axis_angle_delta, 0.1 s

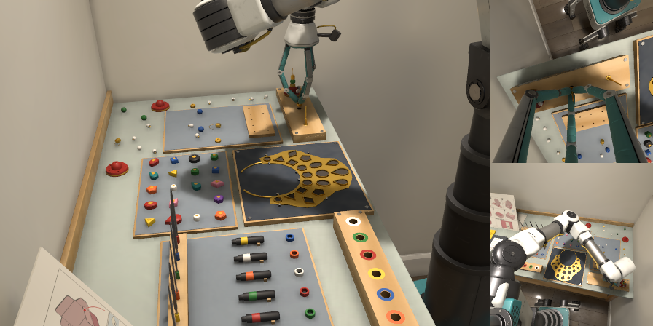R -429 -260 50, 3 -4 -100, 57 -82 5, 1, tips 0 -6 199, 8 4 199, -5 3 199. Base. Camera 787 -716 658, -83 21 -53, 27 96 -4

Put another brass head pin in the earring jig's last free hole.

position: 0.0 -0.2 -0.4; rotation: 0.78 -0.63 0.00 0.8; gripper: 0.0; thumb: 0.1 0.6 -0.2; index: -1.2 -0.7 -0.5; middle: 1.1 -0.4 -0.5
base: 0.0 0.0 0.0
